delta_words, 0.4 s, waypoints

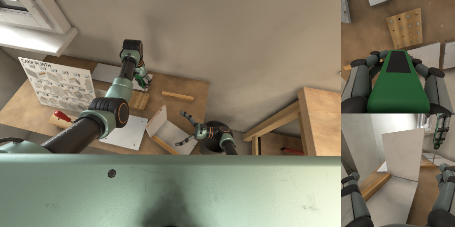R 43 719 252, -99 0 16, 16 0 99, 126, tips 0 -90 136, 12 89 137, -12 89 137. L -163 665 505, -1 100 -1, -86 -1 51, 35, tips 0 26 145, 12 -27 146, -12 -26 146. Base. Camera 830, 0 91 42, 100 0 0

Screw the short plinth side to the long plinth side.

R right 0 tipaway 0t500500500i500500500m500500499 L down 1 tipaway 0 close 15t500457475i500530489m500537482 B500500500
